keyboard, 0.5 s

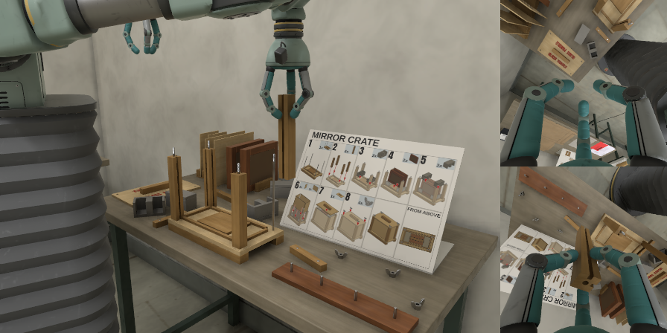R 78 102 819, 0 100 0, -72 0 70, 22, tips 0 -17 144, 18 9 145, -18 8 145. L -311 -41 1192, 0 100 0, 44 0 -90, 34, tips 0 25 147, 22 -13 147, -22 -12 147. Base. Camera 1261, 0 26 97, 100 1 0

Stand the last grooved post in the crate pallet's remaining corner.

R> a18 r34 w99 x15 middle 1 1 0 L> w1
